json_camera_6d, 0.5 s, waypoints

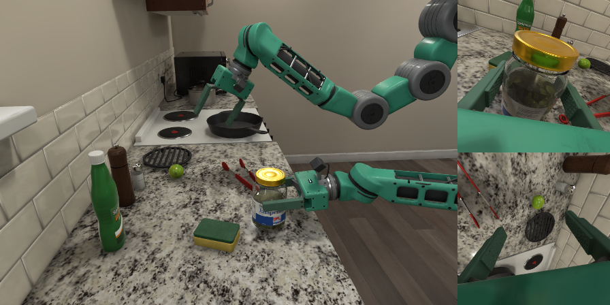R -44 -109 880, -49 80 35, -80 -24 -55, 104. L 86 105 717, -99 13 4, -2 -40 92, 83. Base. Camera 459, -2 -92 -40
{"right": {"position": [-0.044, -0.109, 0.880], "rotation": [0.359, 0.548, -0.756, -0.797, -0.242, -0.554], "gripper": 0.104}, "left": {"position": [0.086, 0.105, 0.717], "rotation": [-0.136, -0.909, -0.395, -0.015, -0.397, 0.918], "gripper": 0.083}, "base": [0.000, 0.000, 0.000]}

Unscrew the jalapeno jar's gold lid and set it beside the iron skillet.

{"right": {"position": [-0.043, -0.109, 0.880], "rotation": [0.357, 0.548, -0.757, -0.797, -0.244, -0.553], "gripper": 0.104}, "left": {"position": [0.086, 0.105, 0.718], "rotation": [-0.138, -0.909, -0.393, -0.013, -0.395, 0.918], "gripper": 0.066}, "base": [0.000, 0.000, 0.000]}
